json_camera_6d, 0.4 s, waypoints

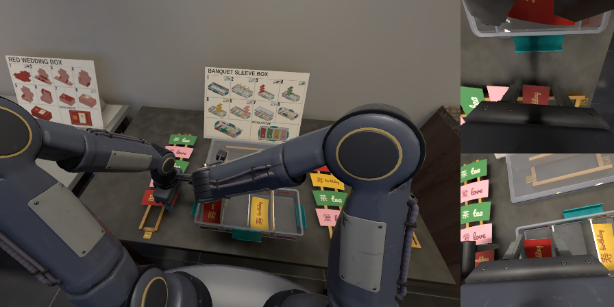R -48 115 671, 0 20 98, 98 21 -5, 58. L -188 161 691, 0 66 76, -23 73 -64, 63. Base. Camera 654, 0 -65 -76
{"right": {"position": [-0.048, 0.115, 0.671], "rotation": [0.213, -0.958, 0.192, 0.977, 0.208, -0.046], "gripper": 0.058}, "left": {"position": [-0.188, 0.161, 0.691], "rotation": [0.973, 0.174, -0.153, -0.232, 0.735, -0.637], "gripper": 0.063}, "base": [0.000, 0.000, 0.000]}

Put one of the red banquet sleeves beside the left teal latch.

{"right": {"position": [-0.048, 0.115, 0.671], "rotation": [0.213, -0.960, 0.185, 0.977, 0.208, -0.044], "gripper": 0.073}, "left": {"position": [-0.188, 0.161, 0.691], "rotation": [0.973, 0.175, -0.153, -0.232, 0.735, -0.637], "gripper": 0.055}, "base": [0.000, 0.000, 0.000]}
